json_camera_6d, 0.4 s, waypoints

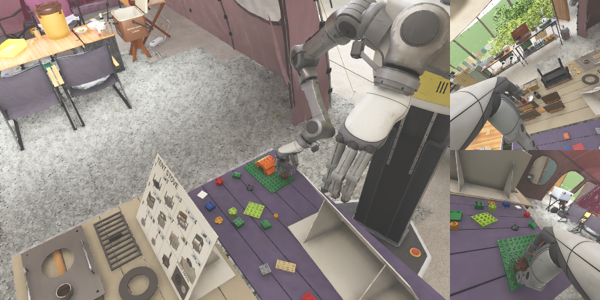R 249 96 1396, 1 88 48, -98 -8 17, 15, tips 15 29 134, 16 70 135, 7 49 68, -11 47 60. L 218 31 589, 8 74 67, 68 -53 51, 104, tips 9 10 133, 25 -112 135, 7 -113 135, -11 -113 131. Base. Camera 1057, -7 -74 -67
{"right": {"position": [0.249, 0.096, 1.396], "rotation": [-0.190, 0.471, -0.861, -0.982, -0.078, 0.174], "gripper": 0.015, "thumb": [0.015, 0.029, 0.134], "index": [0.016, 0.070, 0.135], "middle": [0.007, 0.049, 0.068], "ring": [-0.011, 0.047, 0.060]}, "left": {"position": [0.218, 0.031, 0.589], "rotation": [-0.730, -0.417, 0.542, 0.679, -0.531, 0.507], "gripper": 0.104, "thumb": [0.009, 0.010, 0.133], "index": [0.025, -0.112, 0.135], "middle": [0.007, -0.113, 0.135], "ring": [-0.011, -0.113, 0.131]}, "base": [0.000, 0.000, 0.000]}

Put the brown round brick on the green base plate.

{"right": {"position": [0.247, 0.097, 1.397], "rotation": [-0.191, 0.471, -0.861, -0.981, -0.078, 0.175], "gripper": 0.000, "thumb": [0.015, 0.049, 0.127], "index": [0.019, 0.051, 0.129], "middle": [0.007, 0.048, 0.067], "ring": [-0.011, 0.047, 0.060]}, "left": {"position": [0.218, 0.031, 0.589], "rotation": [-0.730, -0.417, 0.541, 0.679, -0.531, 0.507], "gripper": 0.104, "thumb": [0.009, 0.010, 0.133], "index": [0.025, -0.112, 0.135], "middle": [0.007, -0.113, 0.135], "ring": [-0.011, -0.113, 0.131]}, "base": [0.000, 0.000, 0.000]}
